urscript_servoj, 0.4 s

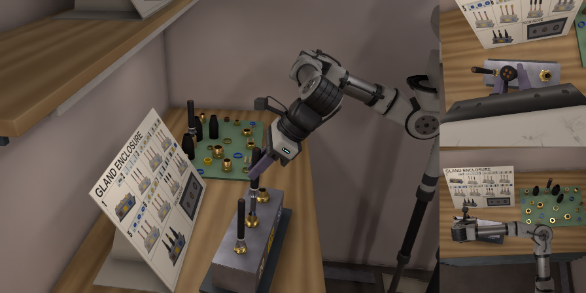R joints 0 111 -80 97 -103 96 86, 670 409 238, 57 9 -82, 17 -99 1, 19. Torso joints 628. Base. Camera 563 1127 708, 22 -84 -49, -97 -24 -1
servoj([0.0039, 1.9390, -1.3908, 1.6955, -1.8014, 1.6831, 1.5054])
rq_move(210)
set_torso([0.628])
set_base([0.000, 0.000, 0.0000])

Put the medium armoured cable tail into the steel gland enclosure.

servoj([0.0155, 1.9328, -1.3866, 1.6893, -1.7986, 1.6749, 1.4913])
rq_move(255)
set_base([0.000, 0.000, -0.0001])
